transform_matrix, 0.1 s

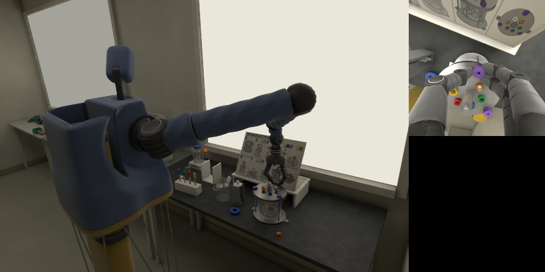R 738 -362 184, 0 -1 -100, 40 -92 1, 16, tips 0 -19 176, 15 21 178, -15 18 178. Base. Camera -448 -1109 954, 63 71 -33, 73 -68 -6
matrix: 0.915 0.403 0.000 0.738 0.403 -0.915 -0.006 -0.362 -0.002 0.005 -1.000 0.184; gripper: 0.016; thumb: 0.000 -0.019 0.176; index: 0.015 0.021 0.178; middle: -0.015 0.018 0.178
base: 0.000 0.000 0.000

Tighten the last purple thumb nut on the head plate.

matrix: 1.000 -0.021 -0.003 0.739 -0.021 -1.000 -0.004 -0.362 -0.003 0.004 -1.000 0.184; gripper: 0.001; thumb: 0.000 -0.011 0.173; index: 0.015 0.014 0.176; middle: -0.015 0.013 0.176
